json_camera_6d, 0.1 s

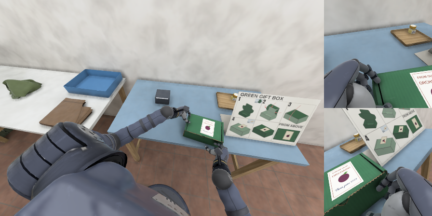R 289 220 632, -22 -12 97, 96 -22 19, 29, tips 15 17 124, 15 77 125, 7 44 75, -10 41 66, -21 39 60. L 179 68 726, 59 64 49, -27 73 -63, 29, tips 20 -15 124, 17 -76 125, 7 -43 72, -10 -41 64, -22 -39 58. Base. Head 35 48. Camera 675, 0 -67 -74
{"right": {"position": [0.289, 0.220, 0.632], "rotation": [-0.191, -0.968, -0.163, 0.956, -0.221, 0.194], "gripper": 0.029, "thumb": [0.015, 0.017, 0.124], "index": [0.015, 0.077, 0.125], "middle": [0.007, 0.044, 0.075], "ring": [-0.010, 0.041, 0.066], "little": [-0.021, 0.039, 0.060]}, "left": {"position": [0.179, 0.068, 0.726], "rotation": [0.758, -0.243, -0.605, -0.266, 0.732, -0.627], "gripper": 0.029, "thumb": [0.020, -0.015, 0.124], "index": [0.017, -0.076, 0.125], "middle": [0.007, -0.043, 0.072], "ring": [-0.010, -0.041, 0.064], "little": [-0.022, -0.039, 0.058]}, "base": [0.000, 0.000, 0.000], "head": [0.610, 0.839]}

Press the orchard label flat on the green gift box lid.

{"right": {"position": [0.293, 0.212, 0.640], "rotation": [-0.189, -0.969, -0.161, 0.956, -0.219, 0.195], "gripper": 0.029, "thumb": [0.015, 0.017, 0.124], "index": [0.015, 0.077, 0.125], "middle": [0.007, 0.044, 0.075], "ring": [-0.010, 0.041, 0.066], "little": [-0.021, 0.039, 0.059]}, "left": {"position": [0.178, 0.073, 0.733], "rotation": [0.767, -0.242, -0.594, -0.261, 0.728, -0.634], "gripper": 0.035, "thumb": [0.015, -0.012, 0.124], "index": [0.015, -0.082, 0.126], "middle": [0.007, -0.043, 0.072], "ring": [-0.010, -0.041, 0.064], "little": [-0.021, -0.039, 0.058]}, "base": [0.000, 0.000, 0.000], "head": [0.610, 0.839]}
